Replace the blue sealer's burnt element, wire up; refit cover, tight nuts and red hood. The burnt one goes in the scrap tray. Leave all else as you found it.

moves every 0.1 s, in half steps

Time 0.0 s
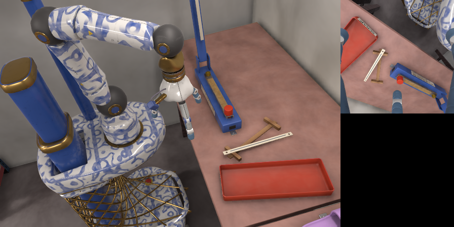C545 R484646394500600500471500596142t500418647i571541647m429541647e407577421

hold
R506502506t500506500i495497500m505497500
R515508519t500512500i490494500m510494500
R530518537500502500500t500511500i490494500m510494500
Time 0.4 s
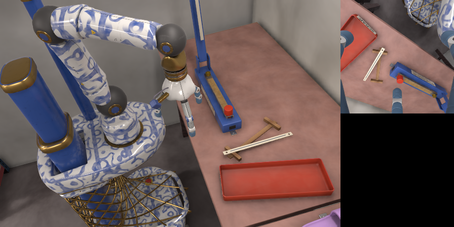C545 R486648397500600500471500596130t500427647i563536647m437536647e409577422

R544526555t500509499i491495499m509495499
R555532569500504500500t500506500i491495500m509495500
R561536577t500505500i490495500m510495500
R562536579501504499500t500506500i490494500m510494500
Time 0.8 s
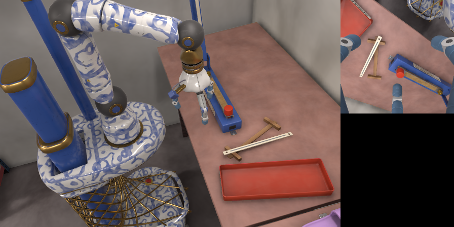C545 R498655412499600499473500596107t500436647i552530647m448530647e419575426

R564536578501504499500t500507500i490494500m510494500
R564536578501504499500t500508500i490494500m510494500
R564538580501504499500t500508500i490494500m510494500
R564536580t500508500i490494500m510494500
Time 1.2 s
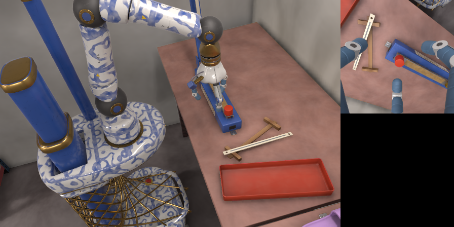C545 R511663428499600500476500597082t500446647i540523647m460523647e433576435

R564536578501504499500t500508500i490494500m510494500
R561542575t500508500i490494500m510494500
R554552567500504497500t500511500i495497500m505497500
R542564552t500512500i496498500m504498500
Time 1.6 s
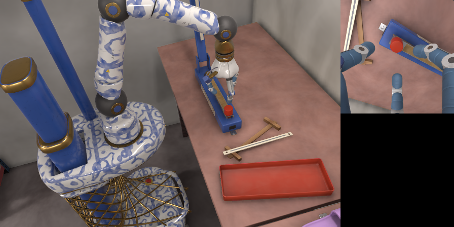C545 R524673444499600499478501598059t500457647i530517647m470517647e447580445

R529572533t500512500
R517566517t500504499i492495498m508495498
R506550506t500514496i480488492m520488492
R500530500501500499500t500505499i496498499m504498499
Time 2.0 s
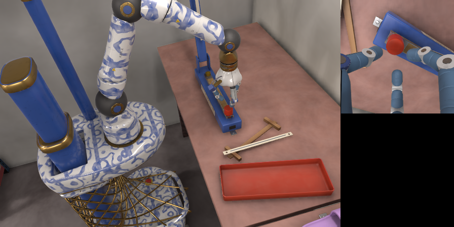C545 R526686447500600500478500598030t500471645i517510643m483510643e455583450

Rt500500501i507504502m493504502
R500502500t500495502i512507504m488507504
hold
hold
